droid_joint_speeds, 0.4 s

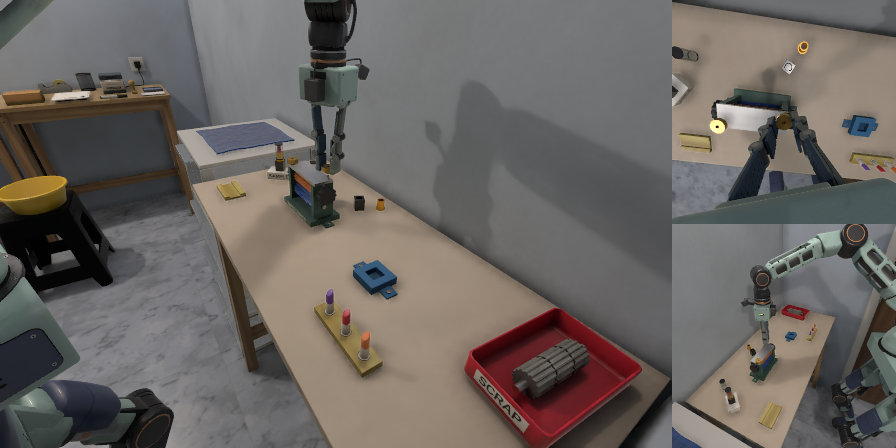R joints 39 51 57 84 -44 70 -158, 591 -49 140, 0 0 -100, 2 -100 0, 24. Torso joints 370. Base. Camera 94 -440 388, 68 50 -54, 60 -80 1

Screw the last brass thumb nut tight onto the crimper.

[0.00, 0.01, -0.01, 0.03, -0.01, -0.04, 0.01, 0.93, 0.000, 0.000, 0.000, 0.000]
